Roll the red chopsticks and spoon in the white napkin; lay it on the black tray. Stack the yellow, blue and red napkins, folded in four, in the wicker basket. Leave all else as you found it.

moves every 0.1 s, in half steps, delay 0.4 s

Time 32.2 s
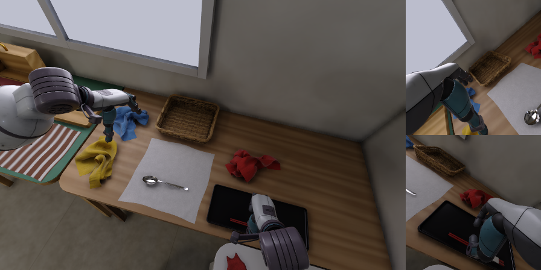C554 R557674290499600500530500596013t524534634i526582635m508554593e564640154 L443637361500600500453500412119t522514652i530370654m506370654e329635320

R532526487
R511510495
hold
hold
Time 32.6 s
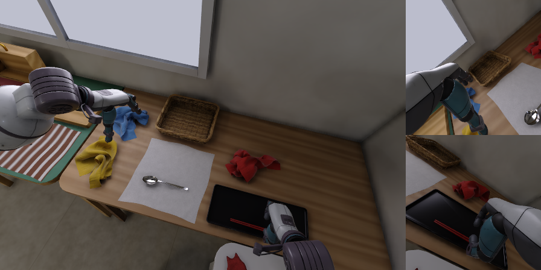C554 R570680285499600500529500596013t524534634i526582635m508554593e565635146 L443637361500600500453500412119t522514652i530370654m506370654e329635320

hold
R500504500
R500508500
R500512500
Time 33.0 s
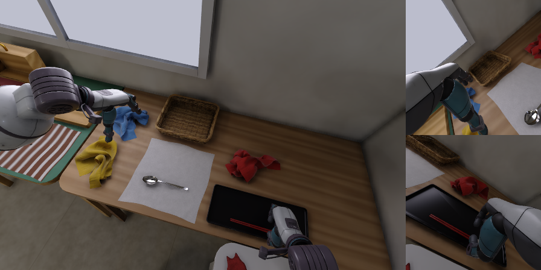C554 R573682283499600500529500596013t524534634i526582635m508554593e565634144 L443637361500600500453500412119t522514652i530370654m506370654e329635320

R500512500
R500512500
R500510500
R500510500499500498500
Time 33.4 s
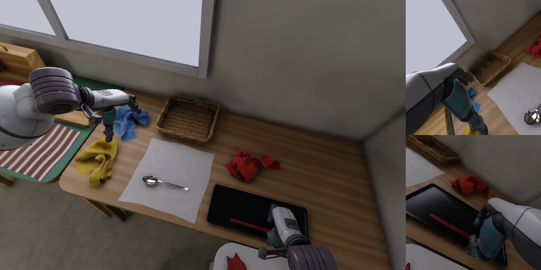C554 R573683283499600500529500596013t524534634i526582635m508554593e565635144 L443637361500600500453500412119t522514652i530370654m506370654e329635320

R498510501
R498510501
R500510500
R500510500
